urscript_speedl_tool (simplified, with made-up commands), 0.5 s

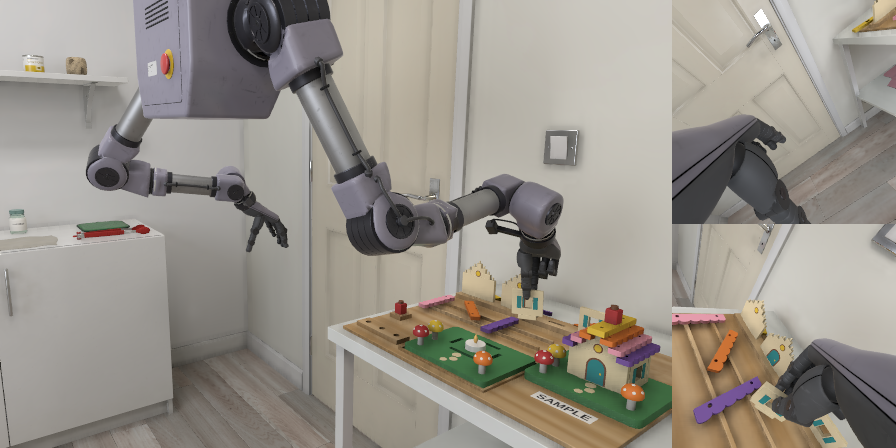R 403 332 1028, 1 100 0, 44 -1 90, 2, tips 15 37 124, 21 55 126, 5 55 125, -12 42 56, -28 40 51. L -200 345 1478, -1 100 0, -81 0 -59, 96, tips 15 12 123, 26 -105 124, 5 -106 125, -16 -106 122, -40 -102 103. Base. Camera 1237, 0 18 98, 100 -1 0

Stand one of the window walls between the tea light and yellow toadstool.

right: speedl(in_tool([0.148, -0.145, -0.009, -0.02, 0.02, -1.36]), a=5)
right: rq_move(255)
right: set_thumb([0.000, 0.000, 0.000])
right: set_index([0.000, 0.000, 0.000])
right: set_middle([0.000, 0.000, 0.000])
right: set_ring([0.000, 0.000, 0.000])
right: set_little([0.000, 0.000, 0.000])
left: speedl(in_tool([0.000, 0.000, 0.000, 0.00, 0.00, 0.00]), a=5)
left: rq_move(0)
left: set_thumb([0.000, 0.000, 0.000])
left: set_index([0.000, 0.000, 0.000])
left: set_middle([0.000, 0.000, 0.000])
left: set_ring([0.000, 0.000, 0.000])
left: set_little([0.000, 0.000, 0.000])
set_base([0.000, 0.000, 0.000])
